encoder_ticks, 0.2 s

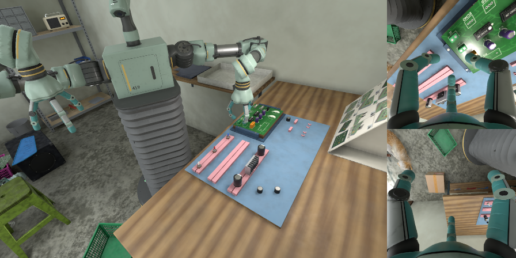R joints 111 58 -75 122 -119 144 103, 353 -281 318, 0 0 -100, 0 100 0, 142, tips 0 -82 147, 71 41 147, -71 41 147. L joints 51 84 -52 133 -130 111 125, 314 391 106, 2 0 -100, -39 92 -1, 55, tips 0 39 146, 30 -17 146, -30 -17 146. Torso joints 337. Base. Camera 996 19 624, -79 16 -59, 28 95 -12
3307,2713,1194,3435,697,3681,3225,142,0,-82,147,71,41,147,-71,41,147,2627,3003,1456,3564,567,3311,3467,55,0,39,146,30,-17,146,-30,-17,146,337,0,0,2048

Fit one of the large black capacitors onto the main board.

3308,2713,1194,3434,697,3682,3224,142,0,-82,147,71,41,147,-71,41,147,2762,2888,1387,3408,510,3427,3121,53,0,34,146,30,-17,146,-30,-17,146,336,0,0,2048
